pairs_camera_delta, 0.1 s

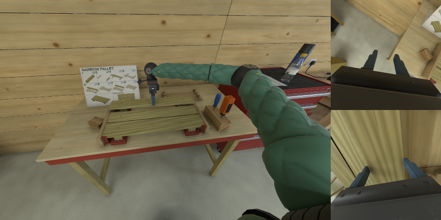R -88 -72 793, 0 86 52, -16 -51 84, 95. L -718 34 347, -26 34 90, 88 -30 37, 46. Base. Head -9 39. Camera 553, 0 -77 -64

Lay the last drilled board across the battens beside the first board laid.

R: position x=+2 y=-1 z=+1 rotation rx=+0.0 ry=+0.0 rz=-0.8 grip=-15 | L: position x=+0 y=+0 z=+0 | base forward=+0 left=+0 turn_left=+0.0
